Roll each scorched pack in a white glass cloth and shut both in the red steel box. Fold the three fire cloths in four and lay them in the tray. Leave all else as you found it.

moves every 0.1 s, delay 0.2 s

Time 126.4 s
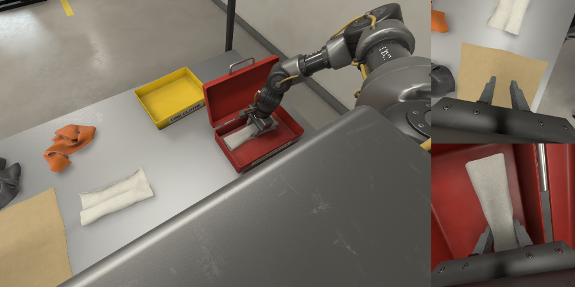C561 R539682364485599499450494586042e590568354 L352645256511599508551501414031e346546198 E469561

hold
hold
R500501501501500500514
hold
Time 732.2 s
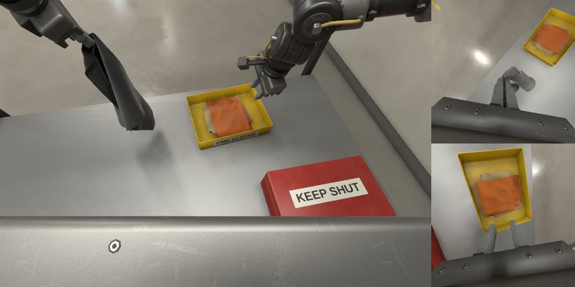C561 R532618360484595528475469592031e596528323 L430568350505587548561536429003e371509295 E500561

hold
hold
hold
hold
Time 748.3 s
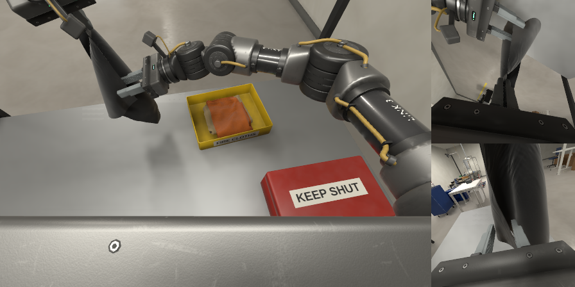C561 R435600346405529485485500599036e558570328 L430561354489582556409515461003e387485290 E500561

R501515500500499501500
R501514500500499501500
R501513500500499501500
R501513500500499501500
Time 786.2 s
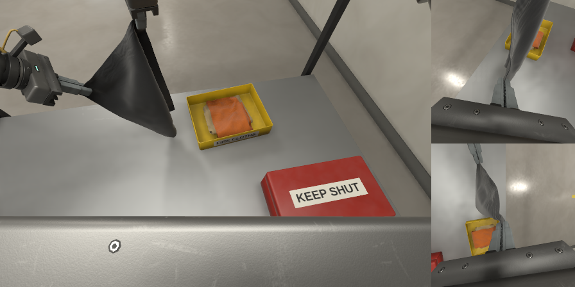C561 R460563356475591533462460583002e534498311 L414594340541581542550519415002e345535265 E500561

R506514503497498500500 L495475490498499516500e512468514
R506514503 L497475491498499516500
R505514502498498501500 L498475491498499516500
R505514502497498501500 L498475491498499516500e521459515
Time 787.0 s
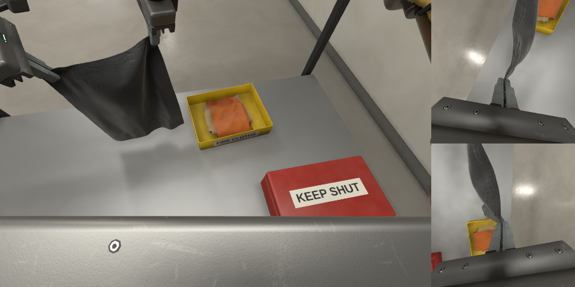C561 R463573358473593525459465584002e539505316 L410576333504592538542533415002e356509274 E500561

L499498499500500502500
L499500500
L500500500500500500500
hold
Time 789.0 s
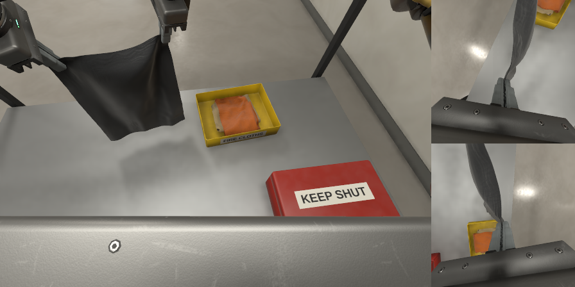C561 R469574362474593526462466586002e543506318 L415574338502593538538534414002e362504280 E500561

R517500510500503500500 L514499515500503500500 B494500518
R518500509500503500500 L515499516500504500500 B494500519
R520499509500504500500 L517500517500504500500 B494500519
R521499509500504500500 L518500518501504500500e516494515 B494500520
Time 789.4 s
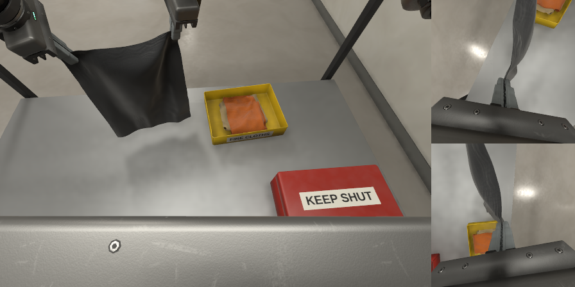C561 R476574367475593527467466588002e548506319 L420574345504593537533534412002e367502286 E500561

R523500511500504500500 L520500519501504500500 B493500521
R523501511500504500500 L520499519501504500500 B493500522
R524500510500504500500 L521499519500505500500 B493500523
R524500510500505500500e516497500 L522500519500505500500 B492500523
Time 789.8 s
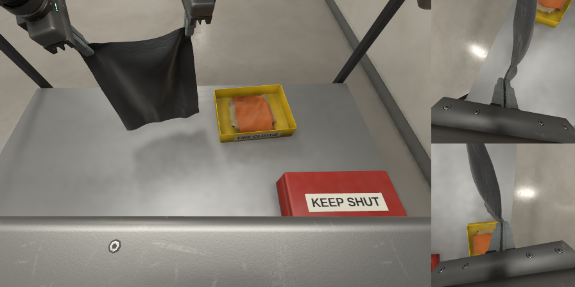C561 R485574371476593528472465590002e555506320 L428574353506593537529534410002e374500292 E500561

R526499510500505500500 L523500520500505500500 B492500523
R527499509500505500500 L525500519501505500500 B492500524
R528499509500505500500 L526499520501505500500 B492500525
R529500509500505500500 L526500520501505500500 B492500525
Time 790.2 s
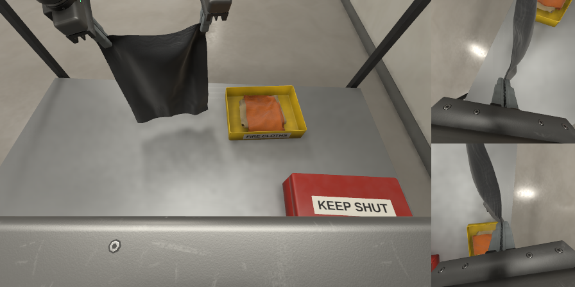C561 R495574375478593530478465591002e562506321 L437574360509593536522534409002e382500300 E500561

R529500509500505500500 L526499520500505500500 B492500525
R530500509500505500500 L527500519500506500500e525498515 B492500525
R530500508500506499500 L529499519500506500500e526498514 B492500525
R531500507500506499500 L529500518501506500500e526499514 B492500525
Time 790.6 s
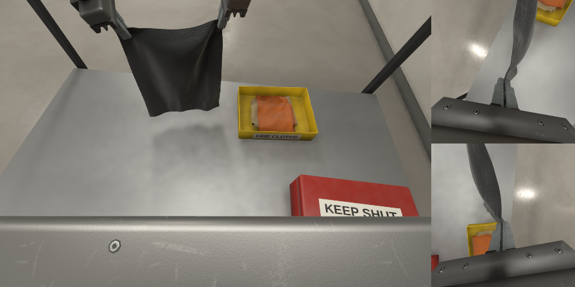C561 R506574378480593531484465593002e570506321 L447574368511593536516534407002e392500306 E500561

R531500506500505500500 L529500517501505500500 B492500524
R531500505500505500500 L529500517500505500500 B492500524
R531500505500505500500 L530499517500505500500 B492500524
R530499505500505500500 L529500516500505500500 B493500524
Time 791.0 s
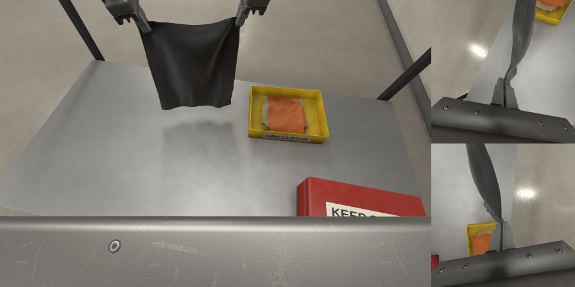C561 R519574381483593533491465593002e578507320 L459574375514593535508534406002e403500312 E500561

R529499504500505500500 L529500514501505499500 B493500524
R529500503500505500500 L529500514501505499500 B492500523
R529500502500505500500 L529499513501506500500 B492500522
R530500501500505500500e517498494 L529499512500506500500 B493500522
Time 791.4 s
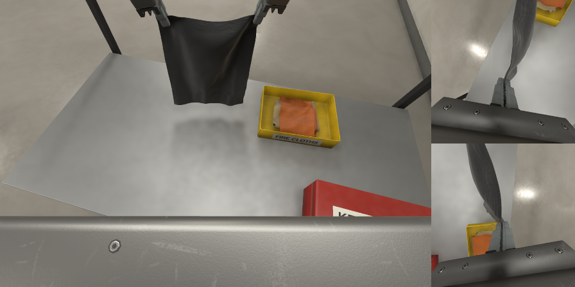C561 R530574382485593534498465594002e586507318 L470574381517593534502534406002e413502316 E500561

R529500501500505500500 L529499511500505500500 B494500521
R528500501499505500500 L528500511500504500500e529501505 B493500520
R526499501499505500500 L527500511501504500500e528501504 B493500519
R525499499500505499500 L526500509501505500500e527502503 B494500519
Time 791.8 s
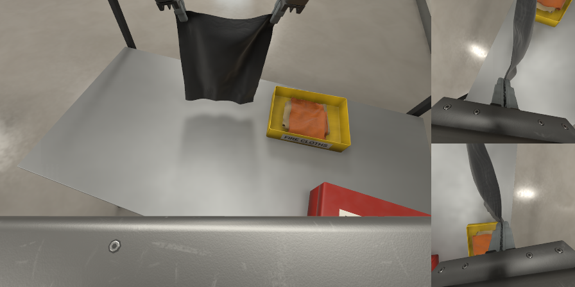C561 R541574383487593535505466594002e593507316 L482574386519593532495534406002e425503319 E500561

R524500498500504499500 L525500507500505500500 B495500517
R523500499500504500500 L524499507500504500500 B495500516
R523500499500504500500 L523500507500504500500 B495500515
R522500499500504500500 L522500506501503500500 B495500514
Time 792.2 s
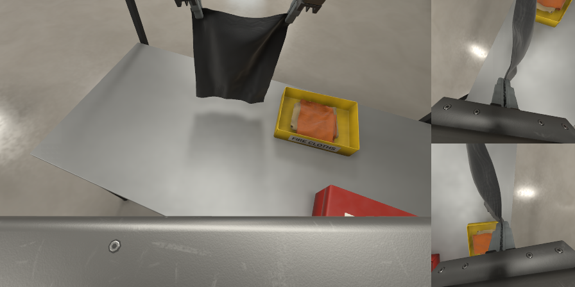C561 R551574383490593535510466593002e600507314 L492574389521593531489534406002e436504320 E500561

R519500498500503500500 L521500505501503500500 B496500513
R518499497500503500500 L519499504500503500500 B496500512
R516499497500503500500 L517500504500503500500 B497500510
R515500498500503500500 L516500503500503500500 B497500509
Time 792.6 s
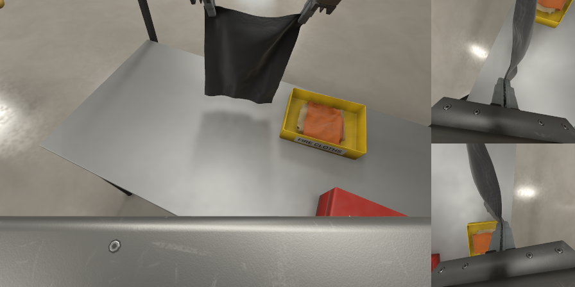C561 R559574382491593536515466593002e605508312 L500574391522593530485534407002e445506321 E500561

R514500498500502500500 L514500503 B497500508
R512500498500502500500 L512500502501502500500 B498500506
R510499497 L511499501501502499500 B499500504
R508500497500501500500 L509499501500502499500 B499500503
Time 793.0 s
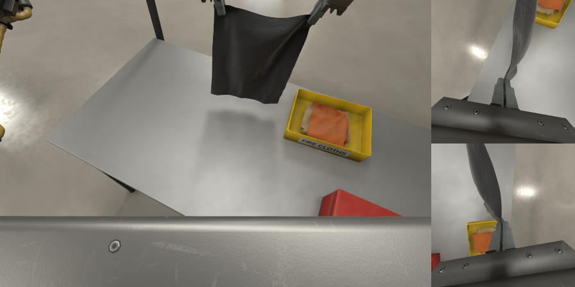C561 R564574381493593536518466592002e608508310 L505574392523593530483534407002e450507321 E500561

R506500498500501500500 L507500501
R505500498 L505500500500501500500 B499500501
R504499499500501500500 L505500499
hold
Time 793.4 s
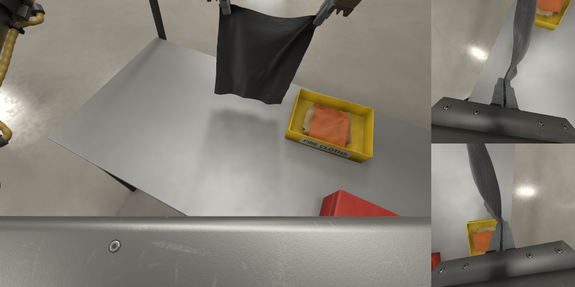C561 R567574380493593536519466592002e610509309 L508574393524593529481534408002e454508320 E500561

R501499499 L502500500
L500500500
L500500500
hold
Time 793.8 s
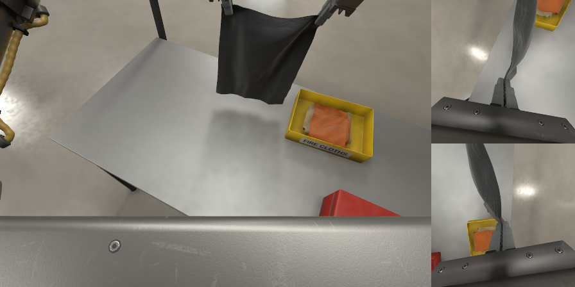C561 R568574380493593536520466592002e611509308 L510574393524593529480534408002e455509320 E500561

R500500499
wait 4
L500500499
R499499497500499500500 L498500495500499500500
R497499494500498500500e502495496 L496500488500497500500
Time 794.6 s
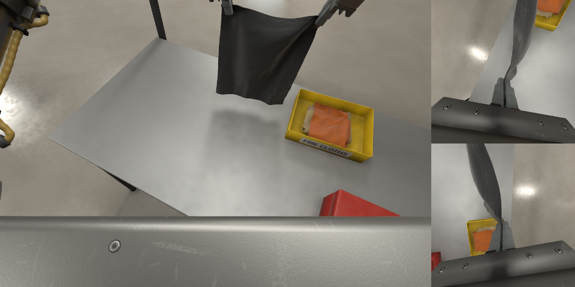C561 R568574380493593536520466592002e611509308 L510574392524593529480534408002e455509320 E500561

R495499488500495500500e503490493 L493499478500495500500
R493499483500493499500e505491491 L490499468500494501500
R492499480499492499500 L488498463500493501500
R491500479499492500500 L488499461499492501500
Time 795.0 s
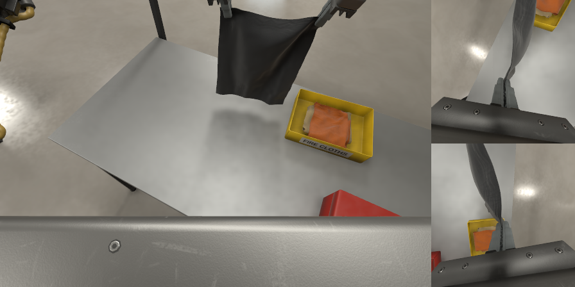C561 R567574378492593536517466592002e612507306 L508574388523593530484534407002e450506320 E500561

R491500480499492500500 L489500462499491501500
R491500481499492500500 L490500463499491501500
R491499481499491499500 L490500463499491501500
R490499480499491499500 L489500463499491501500e488488493
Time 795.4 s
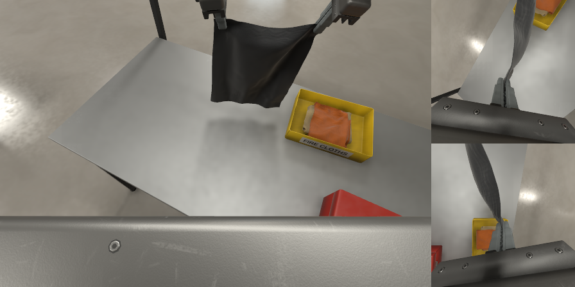C561 R563574369489593534506466594002e615505303 L503574372518593533495534406002e437501319 E500561

R490500480500492500500 L488500464499492501500
R490500480499492500500 L489500465499492501500
R490500481499492500500 L490500466498492501500
R490500481498493499500 L490501466498492501500
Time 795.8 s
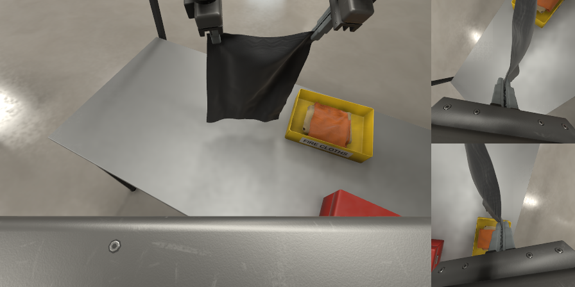C561 R560574361486594532495467594002e618505301 L499574358513593534505533406002e432497316 E500561

R490501481498493499500 L490501467498493501500e496488492
R489501481498493499500 L490501467498494501500e498482487
R489501482499494499500 L490501467498494500500e498482487
R489501482499494500500 L490502467497493500500
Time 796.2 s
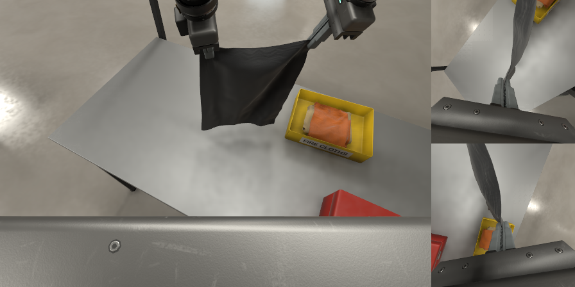C561 R556574354484594529485469594002e618504301 L495574345509594533515532406002e431492313 E500561

R488502482498494500500e497495499 L490502469497493500500
R488503482497494499500 L490503470497493501500
R488503483498494499500 L491503470498494501500
R487503483498494499500 L491504470498494500500
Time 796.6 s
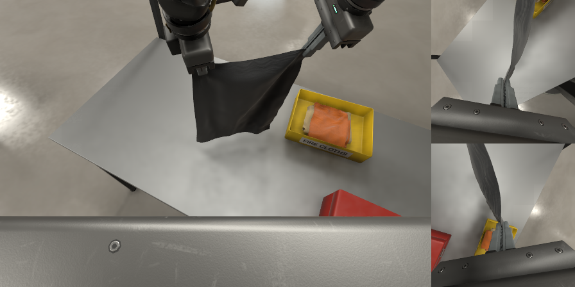C561 R551575347482595525477471593002e617503301 L491575332506595531523529407002e429488310 E500561

R487504483498493499500 L491503470498494500500
R487504484498493499500 L491503472497493500500
R487504484498494500500 L491504473497494501500
R487503485498495500500 L492504475498494500500e504493494
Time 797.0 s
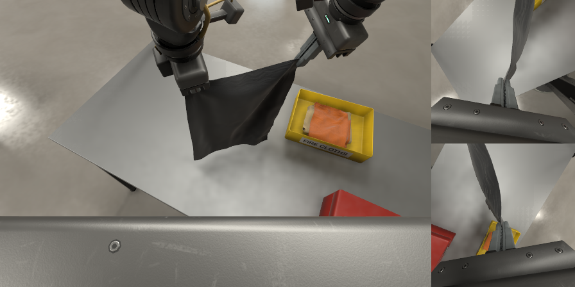C561 R546576340482596521469474591002e614502302 L488576320503596529531527409002e430486308 E500561

R491503489499496499500 L495503481498496500500e503493494
R494502493499497499500 L497501487499497500500e502496496
R497501496500498500500 L498501494e501499499
hold
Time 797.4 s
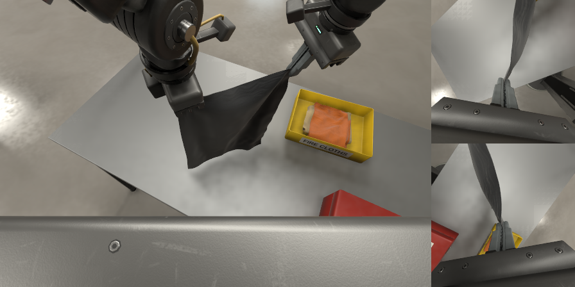C561 R542578335481596518463476590002e612501303 L485578312501596527537525410002e431484306 E500561

hold
hold
hold
R500501500 L500502499
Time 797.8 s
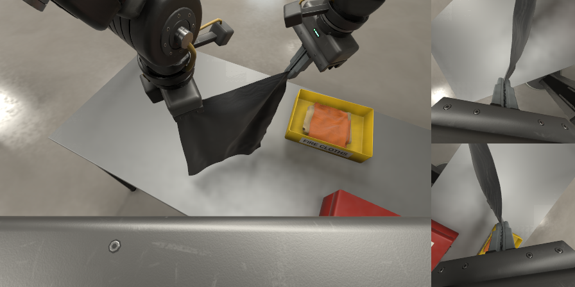C561 R541578335481596518462476589002e612502303 L485578311500596527538524411002e431484306 E500561

R500504500 L500504499
R500509500500500499500 L500509500
R500512500 L500512501
R499514500500500499500 L500514501
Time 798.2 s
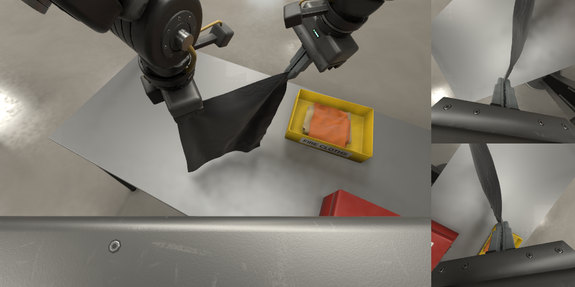C561 R542579335481596518462476589002e612502304 L485579311501596527538525411002e432485307 E500561

R499514501 L499513501
R498513504500500499500 L498512504
R496512509 L496512508
R494512513 L494512513
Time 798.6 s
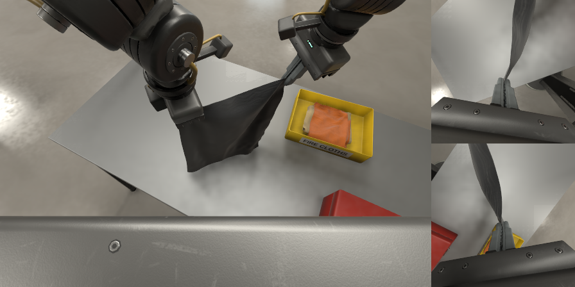C561 R541583335482597518462476589002e611505306 L485584311500596527538524411002e433487309 E500561

R493511516 L493512516
R492511517e490505509 L492511517
R492511517 L492511518
R492511519 L491511519
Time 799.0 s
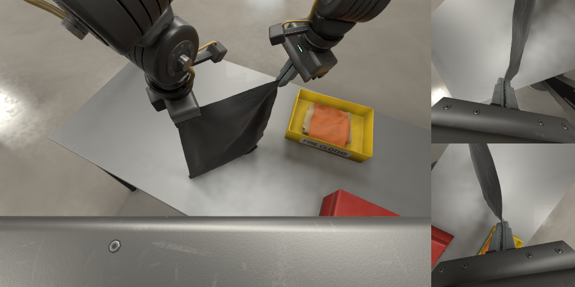C561 R539589340483597518462476589002e607508310 L482589316501596526538524411002e430494314 E500561

R491511520 L491511521
R491511522 L491511522
R490512522 L491512522
R491512521 L491512521
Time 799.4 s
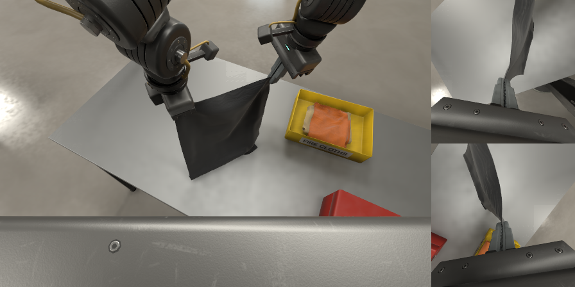C561 R536593347483597518462476589002e604511314 L479593323500596526538524411002e427498317 E500561

R491513520 L491512519499500500500e488512505
R492513519 L491513519e489512504
R491513519500500500500 L491513520e489514505
R491513519 L491514520e490514505
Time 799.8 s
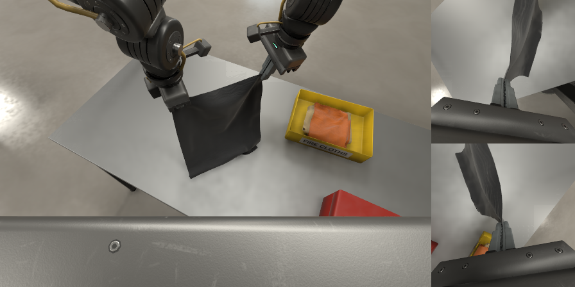C561 R532598356483597518462476589002e597516319 L476598332500597525537523410002e421505320 E500561

R491514519499500499500 L492514519500499499500
R493515518 L492514518499499499500
R493514518 L493514517
R493515517499500500500 L492515516499500500500
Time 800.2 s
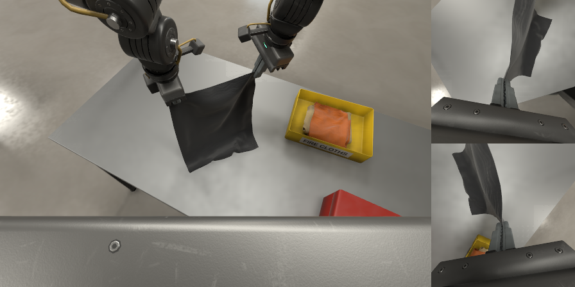C561 R529604364483597517462478590002e590520322 L472604340501597525538523410002e417510322 E500561

R493515516 L493516516499500499500
R493516516499500500500 L493516516499500499500
R493516515499500499500 L493516516499500499500
R494516514 L494516514
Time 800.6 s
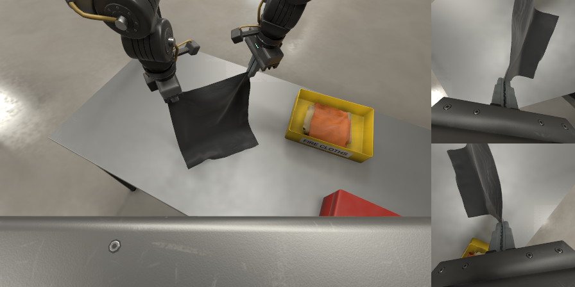C561 R527609370483597516462479590002e586523325 L470609346501597523538521410002e415515323 E500561

R495515512499500499500e483508505 L495515512499500499500
R496515509 L496515509
R496515507 L497514508499500500500
R497514506499500500500 L497514506
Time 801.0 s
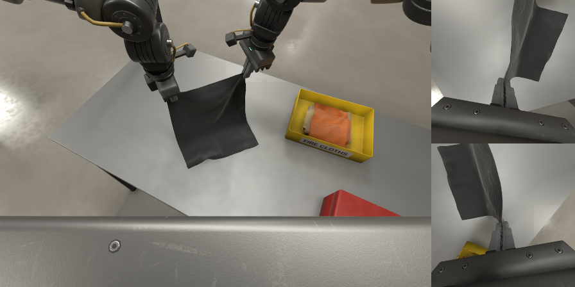C561 R524616376485598514461481590002e578529327 L467616352502598522538519410002e412522325 E500561

R498513506 L498513506
R498513505 L498513505499500499500
R498512504 L498512504
R499509502500500499500 L499509502
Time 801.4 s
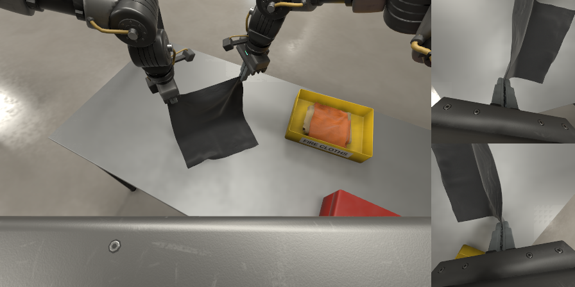C561 R523621378485598513462482591002e575532328 L466621354502598521538519409002e412525326 E500561

R500506501 L500506501
hold
hold
hold
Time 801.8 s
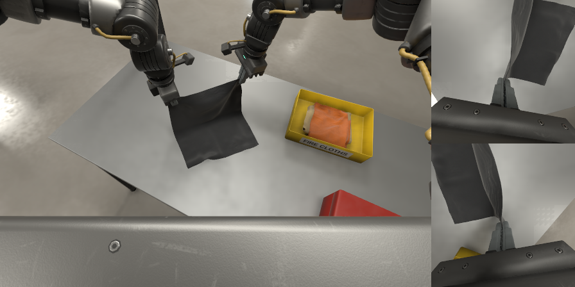C561 R522625379485598513461482591002e573535329 L466625356503598520538517409002e412529326 E500561

hold
R499501500 L499501501e502498500
R500503500500501500500 L498503503500501501500
R500506500501502500500 L496506505501502501500
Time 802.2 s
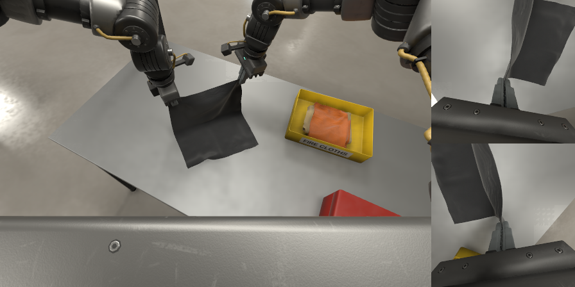C561 R522625380485598513461482591002e573535329 L466625356503598520538517409002e412529327 E500561

R501508501502503500500 L496508506501502501500
R501510500502503500500 L496510506502502501500
R501510500502503500500 L497510505502503502500
R501510499503503500500 L498510502502502502500
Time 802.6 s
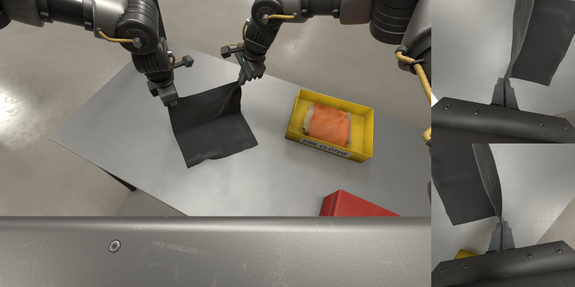C561 R523628380486598515465481591002e574537329 L464628358502598521536519409002e412530327 E500561

R502509498503502501500 L500509499502501501500
R502510495503501501500 L501509495503501501500
R503510493503500501500 L503509493504501501500
R503510491503500501500 L504509491504500501500
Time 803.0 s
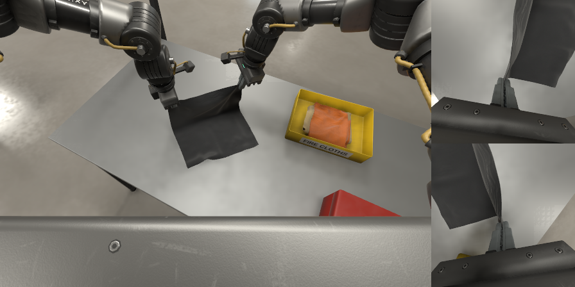C561 R523632379486597519468477592002e576540329 L464632358501597524533523408002e413533328 E500561

R504508490503500501500 L504509490503499501500
R504508488503500501500 L504509488502500501500
R505508487503500501500 L504509486502500501500
R505509485502500501500e514501497 L505509485502500501500
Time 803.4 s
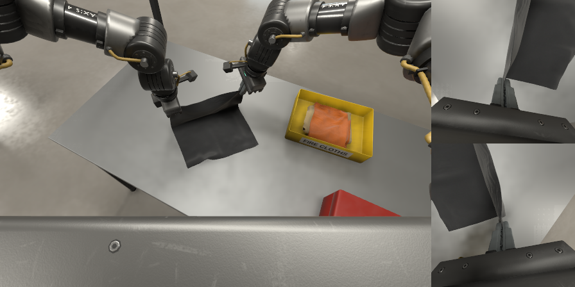C561 R524635376485596523468473591002e580542329 L465635355500596528533527409002e415535328 E500561

R505508485502499501500 L506508485502500501500e513504503
R505509485 L506509485502500501500e514505503
R505510484501500501500 L506509484502500501500e513506503
R506511484501500501500 L505511484e510508502
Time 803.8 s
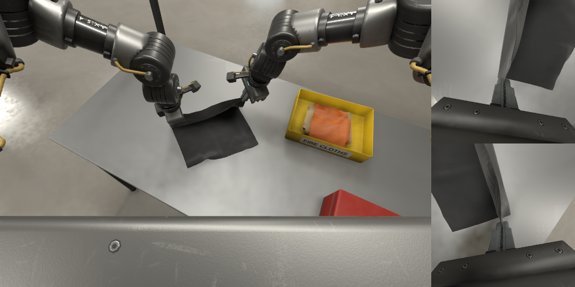C561 R526639369483595526468470590002e586543328 L468639348498595531532530410002e420537329 E500561

R506511485502500501500 L505511485501500500500
R506512485 L505513485501500500500
R505512485501500500500 L506512485502500500500
R505513485501500500500 L506513485
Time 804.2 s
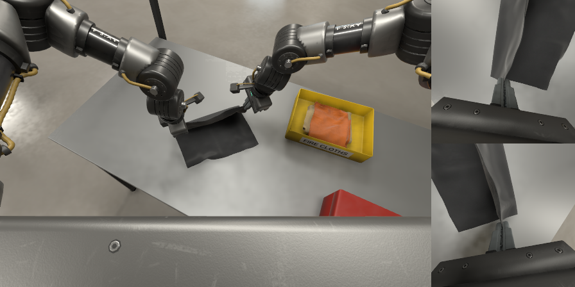C561 R529643363482594528468468589002e591545327 L469643342498594533532532411002e424540330 E500561

R506513485 L505513485501500501500
R506512486501500500500 L505513485501500501500
R505512486 L505512486
R504512486 L505511486
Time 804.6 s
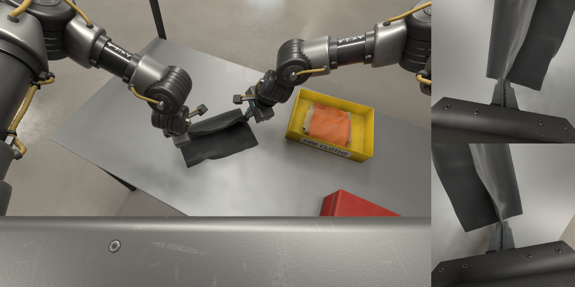C561 R531648358482594529468467589002e594549326 L472648336497594535532534411002e429546331 E500561

R505512486 L504511486
R505512486 L505511487
R505511487 L505512487
R504510488 L505511487
